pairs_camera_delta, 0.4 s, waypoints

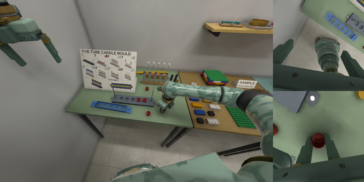R 185 130 631, 1 68 74, 78 -47 41, 28. L -362 -114 341, -1 67 74, 98 -15 14, 110. Base. Camera 1378, 0 -67 -74

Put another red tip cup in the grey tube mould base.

R: position x=-3 y=-11 z=-12 rotation rx=+0.1 ry=+0.0 rz=+0.0 grip=-4
